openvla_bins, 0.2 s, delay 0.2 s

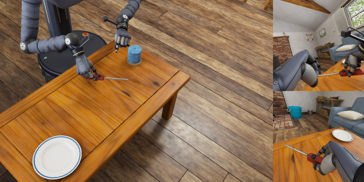R -216 -77 1376, 48 56 68, 6 75 -66, 15, tips 14 25 124, 15 66 125, 6 45 63, -10 41 56, -22 41 51. L -104 -216 1384, -22 97 -3, -33 -4 94, 0, tips 21 -44 80, 17 -46 124, 6 -43 75, -10 -40 66, -23 -39 60. Camera 1124, 5 -66 -75

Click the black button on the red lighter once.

135 124 119 129 116 114 0 128 128 128 128 128 128 128 128 128 128 128 128 128 129 128 114 150 114 126 139 132 0 128 128 128 128 128 128 128 128 128 128 128 128 128 128 128
